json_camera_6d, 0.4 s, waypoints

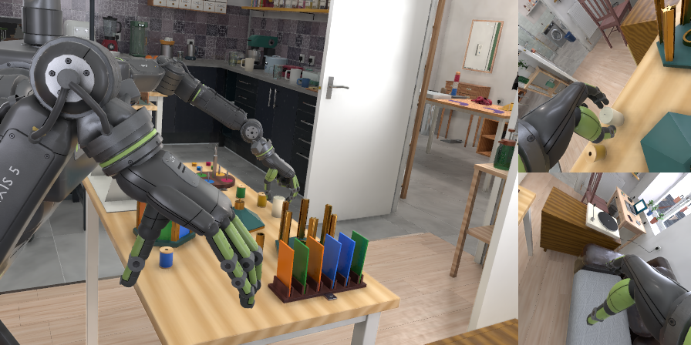R -72 109 496, -11 95 28, 99 9 7, 96, tips 15 -12 123, 21 106 124, 4 106 125, -13 107 122, -28 104 102. L 61 77 1496, -10 95 28, -99 -10 -2, 44, tips 15 -17 124, 23 -77 125, 6 -76 125, -10 -40 66, -22 -39 59. Base. Camera 1356, 10 -95 -29
{"right": {"position": [-0.072, 0.109, 0.496], "rotation": [-0.040, -0.290, 0.956, 0.994, 0.089, 0.069], "gripper": 0.096, "thumb": [0.015, -0.012, 0.123], "index": [0.021, 0.106, 0.124], "middle": [0.004, 0.106, 0.125], "ring": [-0.013, 0.107, 0.122], "little": [-0.028, 0.104, 0.102]}, "left": {"position": [0.061, 0.077, 1.496], "rotation": [-0.006, 0.280, -0.960, -0.995, -0.101, -0.023], "gripper": 0.044, "thumb": [0.015, -0.017, 0.124], "index": [0.023, -0.077, 0.125], "middle": [0.006, -0.076, 0.125], "ring": [-0.010, -0.040, 0.066], "little": [-0.022, -0.039, 0.059]}, "base": [0.000, 0.000, 0.000]}

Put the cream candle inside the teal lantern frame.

{"right": {"position": [-0.072, 0.109, 0.496], "rotation": [-0.040, -0.291, 0.956, 0.994, 0.089, 0.069], "gripper": 0.096, "thumb": [0.015, -0.012, 0.123], "index": [0.021, 0.106, 0.124], "middle": [0.004, 0.106, 0.125], "ring": [-0.013, 0.107, 0.122], "little": [-0.028, 0.104, 0.102]}, "left": {"position": [0.060, 0.083, 1.499], "rotation": [-0.006, 0.281, -0.960, -0.995, -0.100, -0.023], "gripper": 0.030, "thumb": [0.015, -0.025, 0.124], "index": [0.023, -0.069, 0.125], "middle": [0.006, -0.067, 0.125], "ring": [-0.010, -0.040, 0.066], "little": [-0.021, -0.039, 0.059]}, "base": [0.000, 0.000, 0.000]}
